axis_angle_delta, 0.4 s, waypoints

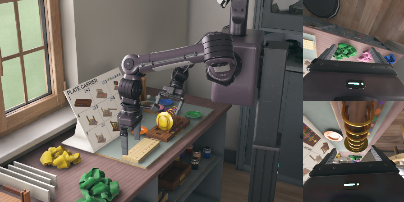R 408 -192 131, 17 64 -75, -98 16 -10, 110. L 332 506 285, 0 0 -100, 0 100 0, 110. Base. Camera -159 1765 973, 29 -88 -36, -95 -32 0

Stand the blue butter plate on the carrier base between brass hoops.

right position: 1.9 -7.0 5.0; rotation: -0.29 -0.80 0.52 26.1
left position: 0.0 0.0 0.0; rotation: 0.51 -0.86 -0.04 0.1
base: 0.0 0.0 0.0
